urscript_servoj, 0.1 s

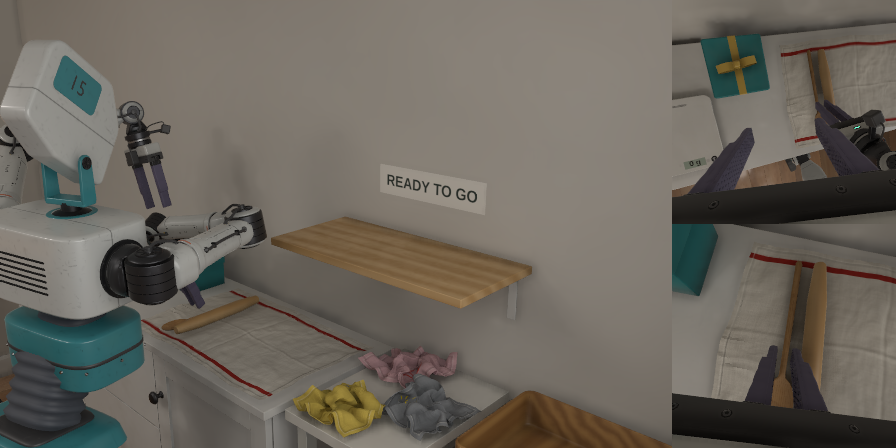R joints 93 0 -99 93 -112 87 107, 471 58 94, 41 -7 -91, -19 -98 -1, 20. L joints 134 37 -123 72 -46 89 14, 525 231 334, 4 -25 -97, -25 -94 23, 88. Torso joints 300. Base. Camera -827 -1206 839, 81 51 -29, 53 -85 -1
servoj([1.6208, -0.0025, -1.7325, 1.6273, -1.9517, 1.5136, 1.8600]) # right
rq_move(216) # right
servoj([2.3333, 0.6491, -2.1404, 1.2598, -0.7965, 1.5505, 0.2365]) # left
rq_move(80) # left
set_torso([0.300])
set_base([0.000, 0.000, 0.0000])

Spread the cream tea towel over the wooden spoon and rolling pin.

servoj([1.6252, -0.0193, -1.7224, 1.6156, -1.9347, 1.5129, 1.8306]) # right
servoj([2.2765, 0.5745, -2.1499, 1.2710, -0.8407, 1.4352, 0.2863]) # left
rq_move(159) # left
set_base([0.000, 0.000, -0.0002])
